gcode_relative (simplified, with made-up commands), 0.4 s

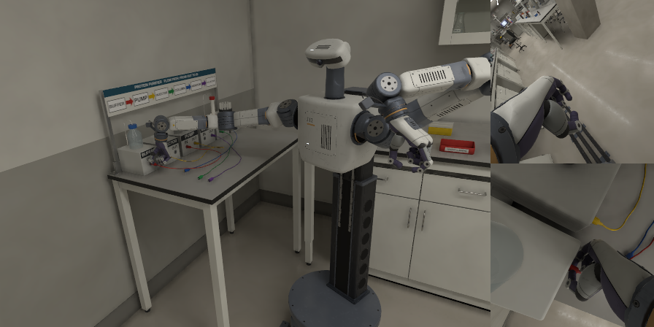R 559 -693 961, 68 2 -73, -70 -25 -67, 0, tips 17 37 105, 18 58 107, 6 45 62, -10 42 56, -22 42 51. L 303 440 1192, 9 -1 -100, 0 -100 1, 13, tips 17 -27 107, 18 -67 108, 7 -44 74, -10 -40 66, -21 -39 60. Base. Camera 1083 826 1546, -54 -76 -37, -80 60 -6

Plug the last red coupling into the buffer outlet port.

T1 G91 G1 X3.5 Y-10.1 Z0.7 A3.0 B0.9 C-3.4 S0.0
T2 G91 G1 X0.0 Y0.0 Z0.0 A0.0 B0.0 C0.0 S13.6
